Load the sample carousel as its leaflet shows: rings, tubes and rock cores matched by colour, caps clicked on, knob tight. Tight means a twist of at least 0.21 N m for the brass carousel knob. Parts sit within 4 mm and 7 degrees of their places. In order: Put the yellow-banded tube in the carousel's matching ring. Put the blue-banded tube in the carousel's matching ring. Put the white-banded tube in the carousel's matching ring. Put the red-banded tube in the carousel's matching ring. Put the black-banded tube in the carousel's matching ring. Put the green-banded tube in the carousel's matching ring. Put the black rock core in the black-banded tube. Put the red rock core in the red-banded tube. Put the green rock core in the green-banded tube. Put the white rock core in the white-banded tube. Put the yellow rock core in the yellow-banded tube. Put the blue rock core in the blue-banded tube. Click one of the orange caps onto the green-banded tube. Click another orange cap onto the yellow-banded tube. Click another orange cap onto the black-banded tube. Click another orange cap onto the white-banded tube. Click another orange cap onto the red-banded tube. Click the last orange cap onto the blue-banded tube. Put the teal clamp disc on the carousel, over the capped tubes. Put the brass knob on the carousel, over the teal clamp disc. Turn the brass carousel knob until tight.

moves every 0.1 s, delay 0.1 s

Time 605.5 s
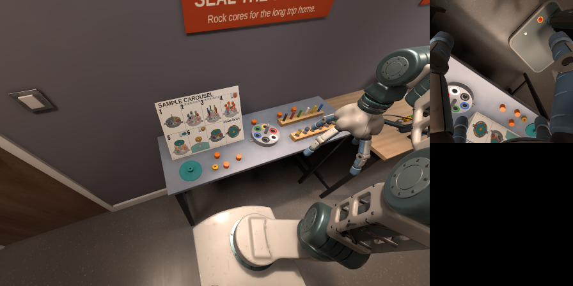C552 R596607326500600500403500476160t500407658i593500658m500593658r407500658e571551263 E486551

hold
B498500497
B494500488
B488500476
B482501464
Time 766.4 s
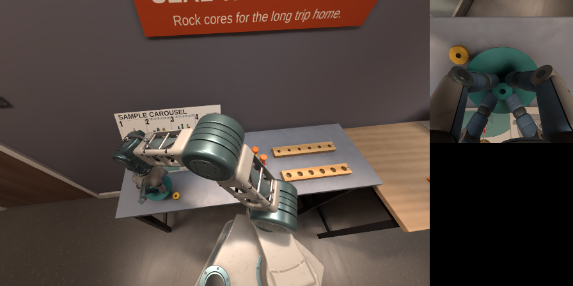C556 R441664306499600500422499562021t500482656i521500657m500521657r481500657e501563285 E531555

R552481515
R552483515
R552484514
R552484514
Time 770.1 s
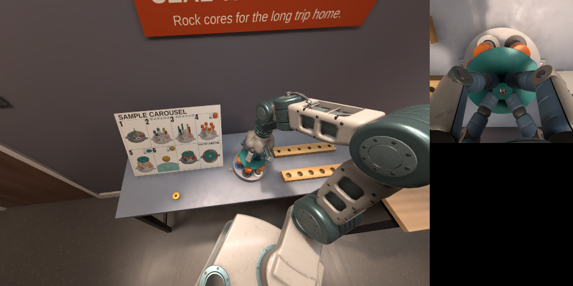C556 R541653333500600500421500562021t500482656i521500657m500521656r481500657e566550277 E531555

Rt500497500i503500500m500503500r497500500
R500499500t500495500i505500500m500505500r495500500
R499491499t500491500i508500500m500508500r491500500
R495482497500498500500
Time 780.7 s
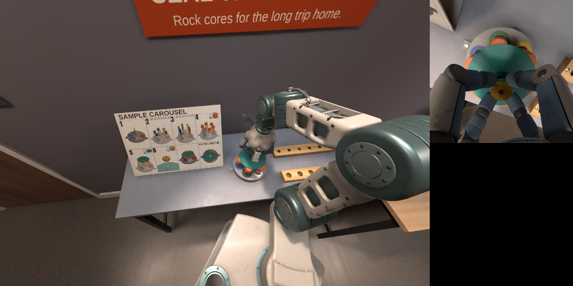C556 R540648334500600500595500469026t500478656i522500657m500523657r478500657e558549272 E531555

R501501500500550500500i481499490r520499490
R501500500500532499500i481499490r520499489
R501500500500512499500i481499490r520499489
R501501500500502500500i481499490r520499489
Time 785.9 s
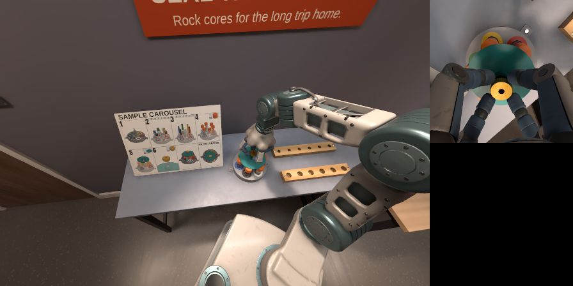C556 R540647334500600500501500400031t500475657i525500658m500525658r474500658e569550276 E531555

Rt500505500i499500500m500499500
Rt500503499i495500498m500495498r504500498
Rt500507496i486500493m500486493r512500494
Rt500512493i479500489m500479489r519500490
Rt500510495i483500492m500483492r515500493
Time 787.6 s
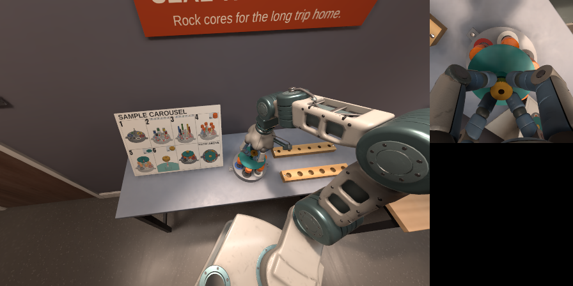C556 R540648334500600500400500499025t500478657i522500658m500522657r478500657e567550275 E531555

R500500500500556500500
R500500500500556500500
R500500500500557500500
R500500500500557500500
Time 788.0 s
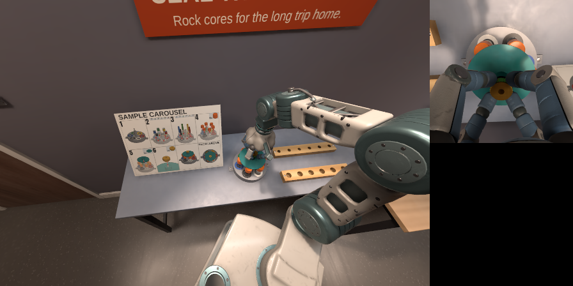C556 R540648333500600500432500573025t500478657i522500658m500522657r478500657e567550275 E531555

R500500500500556500500
R500500500500556500500
R500500500500557501500
R500500500500557500500
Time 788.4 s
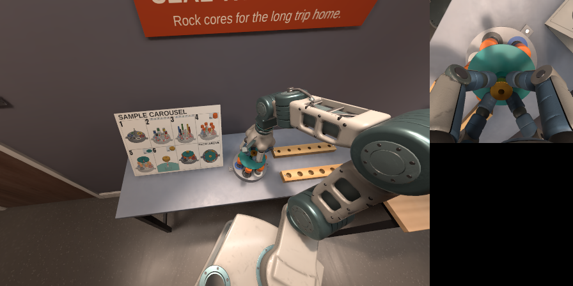C556 R540648334500600500509500600025t500478657i522500658m500522657r478500657e565549274 E531555

R500500500500556500500
R500500500500556500500
R501500500500557500500
R500500500500557500500
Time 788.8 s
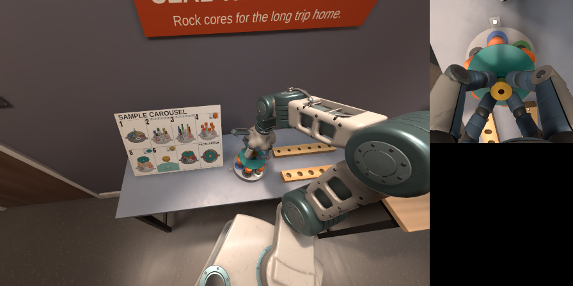C556 R540648334500600500579500561025t500478657i522500658m500522657r478500657e562549273 E531555

R500500500500557500500
R500501500500556500500
R500501500500556500500e493500498
R500500499500556500500
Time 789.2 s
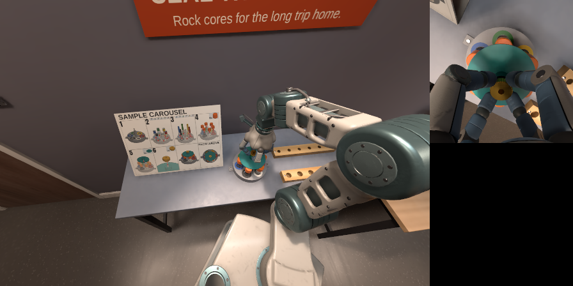C556 R540648334500600500598500482025t500478657i522500657m500522657r478500657e558549272 E531555

R500501499500553500500
R500501500500534500500
hold
hold
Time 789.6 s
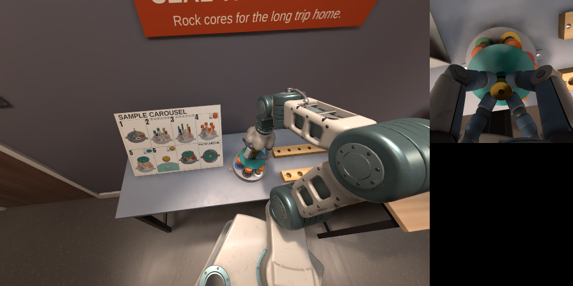C556 R541648334500600500563500423025t500478657i522500658m500522657r478500657e555549271 E531555

hold
Rt500506497i489500495m500489495r510500495
Rt500499500i499500500m500499500r499500500
R500500500500500500500t500498500i502500500m500502500r498500500
Rt500496500i504500500m500504500r496500500
Rt500493500i508500500m500508500r494500500
Ri508500499m500508499r494500500
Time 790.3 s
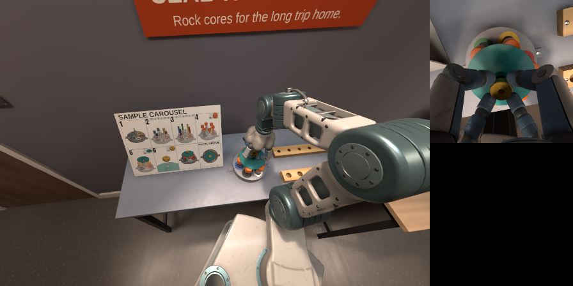C556 R540648334500600500562500422030t500475657i524500658m500525658r475500657e555549271 E531555

Ri505500500m500505500
R500500500m500501500
R500500500500488500500
R500500500500466500500
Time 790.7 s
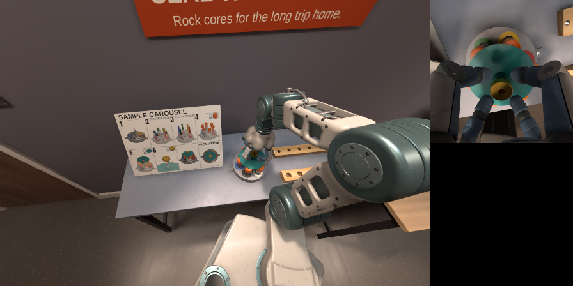C556 R540648334500600500562500422043t500469657i531500658m500531658r469500657e555549271 E531555

R500500500500451500500i499500500
R501500500500446500500
R500500500500445500500
R500500500500445500500
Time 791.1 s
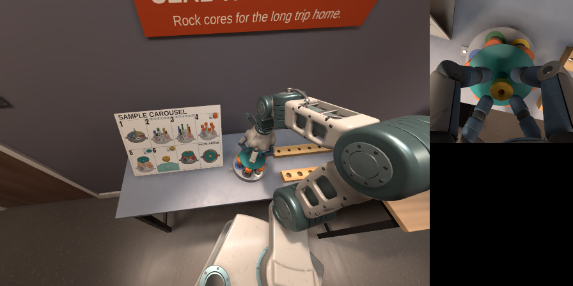C556 R540648334500600500596500472042t500469657i531500658m500531658r469500657e558549272 E531555

R500500500500446500500
R500499500500446500500
R500499500500446500500
R501500500500446500500
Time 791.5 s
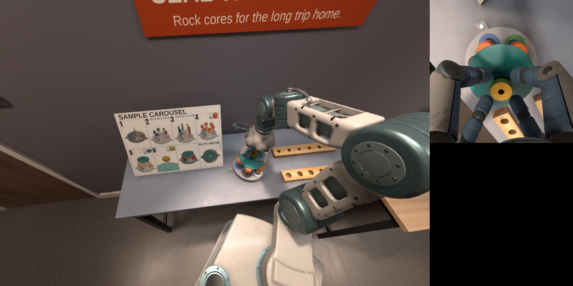C556 R540648334500600500587500550042t500469657i530500658m500531658r469500657e561549273 E531555

R500500500500445500500
R500500500500445500500
R500500499500446500500
R500500500500446500500
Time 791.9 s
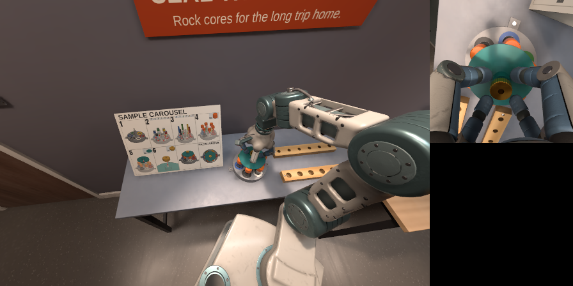C556 R540648334500600500524500597042t500469657i530500658m500531658r469500657e564549274 E531555

R500500500500445500500
R500500500499445500500
R500500500500446500500
R500499500500446500500
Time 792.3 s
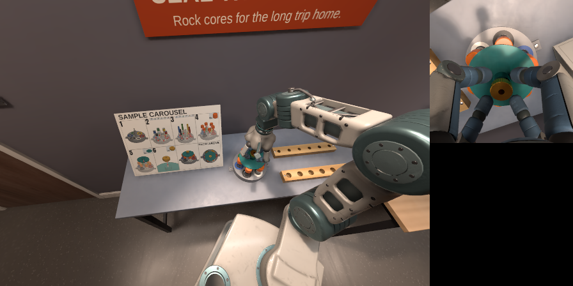C556 R540648333500600500446500584042t500469657i530500658m500531658r469500657e566550275 E531555

R500500499500446499500
R500500500500445500500
R500500500500445500500
R501500500500446500500
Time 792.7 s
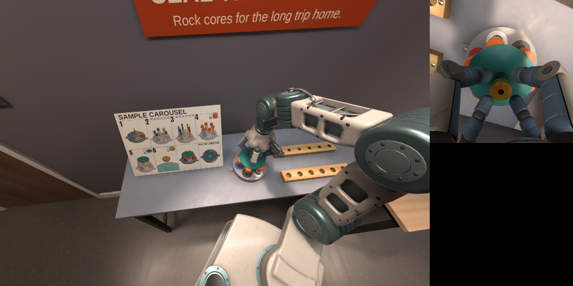C556 R540648334500600500402500520042t500469657i530500658m500531658r469500657e567550275 E531555

R500500500500446500500
R500499500500445500500
R500499500501445500500
R500500500501446500500
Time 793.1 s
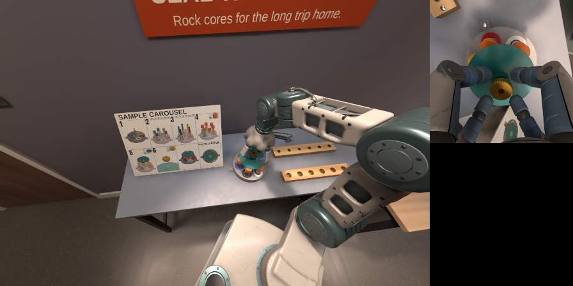C556 R540648333500600500418500443042t500469657i530500658m500531658r469500657e569550276 E531555

R500500500500446500500
R500500500500446500500
R500500500500457500500
R500500500500479500500
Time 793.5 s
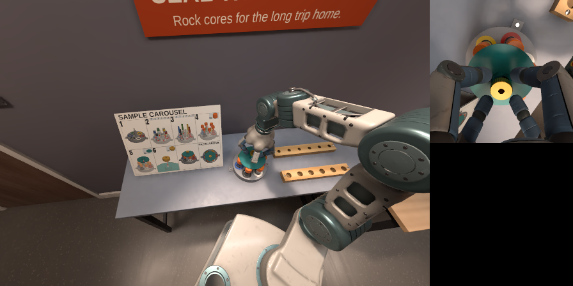C556 R540648333500600500483500401042t500469657i530500658m500531658r469500657e569550276 E531555

R500500500
hold
hold
R500500500500500500500t500504500i495500500m500495500r504500500
hold
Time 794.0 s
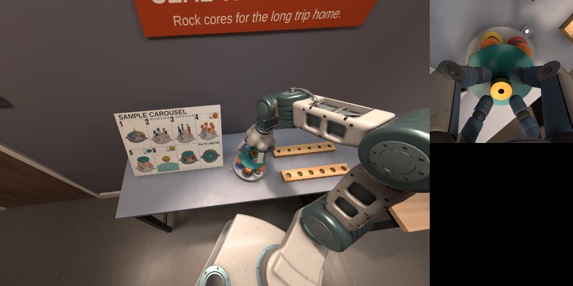C556 R540648334500600500502500400042t500469657i530500658m500531658r469500657e569551276 E531555

Ri494500500m500495500
Rt500504501i494500500m500494500r504500501
Rt500504501i494500500m500495500r504500501
Rt500505500i499500500m500495500r505500500
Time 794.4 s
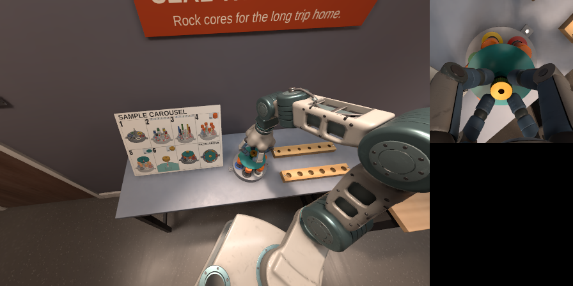C556 R540648334500600500502500400032t500474657i525500658m500525658r473500657e569551276 E531555

Rm500500499r506500499
R500500500t500504498i494500498m500495498r505500498
Rt500508496i485500494m500487494r511500495
Rt500511495i481500491m500482492r516500492
R500500500500506500500
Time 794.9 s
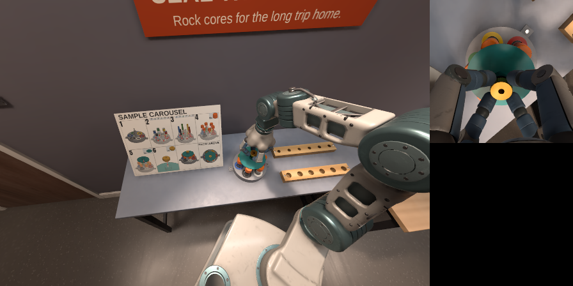C556 R540648334500600500502500400027t500477658i523500658m500523658r477500658e569551276 E531555

R500499500500517500500i483500492r515500493
R500499500501532500500
R500500500501546500500t500511495i482500491m500483491r516500492
R500499500500554500500t500512494i480500490m500480490r518500491
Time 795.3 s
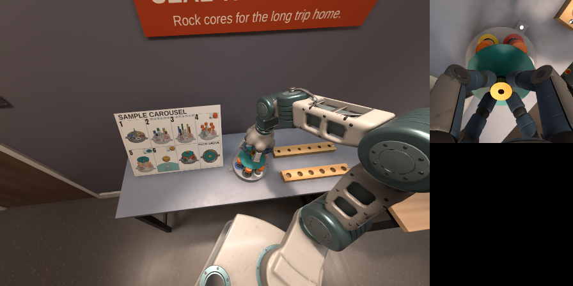C556 R540648333500600500478500403026t500477657i522500658m500522658r477500657e569550276 E531555

R500499500499556500500t500513494i478500489m500479489r520500490
R500500500500556500500t500514493i477500488m500478488r521500489
R500500500500557500500
R500499500500557500500t500514494
